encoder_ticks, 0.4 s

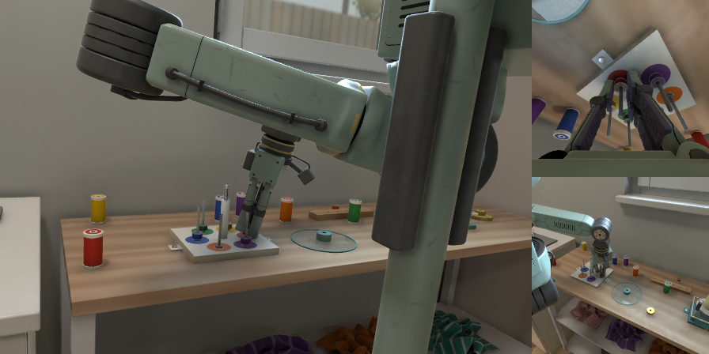R joints -72 104 87 139 91 88 62, 577 51 40, 15 18 -97, -77 64 0, 18. Torso joints 618. Base. Camera -125 406 280, 87 -47 -18, -46 -88 9
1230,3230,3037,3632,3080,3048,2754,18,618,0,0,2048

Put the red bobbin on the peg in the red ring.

1228,3230,3038,3633,3081,3047,2755,29,618,0,0,2048
